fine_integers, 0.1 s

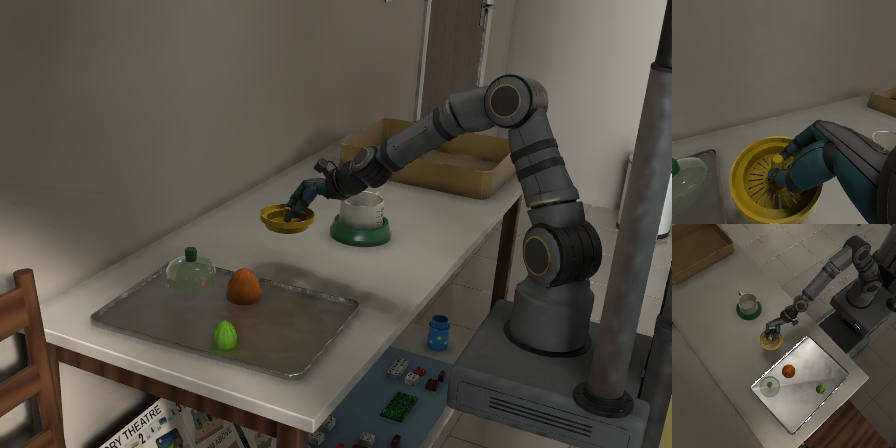R 619 -94 132, 52 43 -74, 64 -77 0, 4, tips 13 28 104, 13 52 105, 6 38 53. Base. Camera -130 1354 782, 38 -85 -38, -90 -43 6
61927,-9379,13220,-25575,-9278,-9911,398,1296,2841,10416,1288,5213,10496,579,3785,5301,0,0,0

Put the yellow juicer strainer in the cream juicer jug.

60366,-16693,13498,-25571,-9281,-9928,55,1320,3826,10067,1411,4271,10213,578,3787,5292,4,4,0
